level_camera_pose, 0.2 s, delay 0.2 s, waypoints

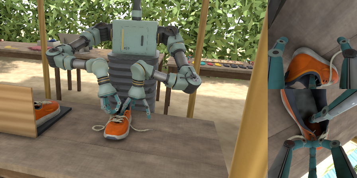R -85 459 977, 30 90 -32, 36 -41 -83, 0, tips 0 -7 134, 6 4 135, -6 5 134. L 25 491 1069, -7 100 -5, 91 4 -42, 142, tips 0 83 146, 71 -41 147, -71 -41 147. Base. Camera 535, 1 32 95, 100 -5 0
R479615494530590468536459417000t500500500i500500500m500500500 L506623517493600495591504458142t500500500i500500500m500500500 B500500500

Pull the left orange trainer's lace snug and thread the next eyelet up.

R480616495530590468536459417000t500508494i488493490m511493491 Lm499501500
